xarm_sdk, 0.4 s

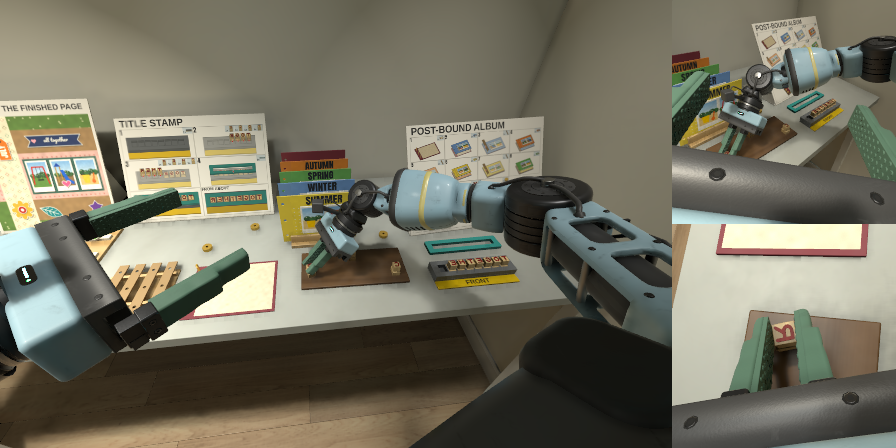R 602 -184 839, 4 69 -72, 100 -7 -1, 18. L 419 -11 1161, 38 -92 -7, -92 -37 -9, 110. Base. Camera 187 -39 1328, 68 -35 -64, -46 -89 0
right.set_servo_cartesian([601.6, -183.7, 838.9, -179.1, -44.0, 85.3])
right.set_gripper_position(137)
left.set_servo_cartesian([418.7, -11.3, 1160.6, -127.7, -83.3, -120.4])
left.set_gripper_position(850)
base.move(0.0, 0.0, 0.0)

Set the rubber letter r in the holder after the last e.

right.set_servo_cartesian([601.5, -183.9, 846.5, -179.1, -44.0, 85.3])
right.set_gripper_position(75)
left.set_servo_cartesian([418.6, -11.3, 1160.6, -127.7, -83.3, -120.3])
base.move(0.1, -0.2, 0.0)
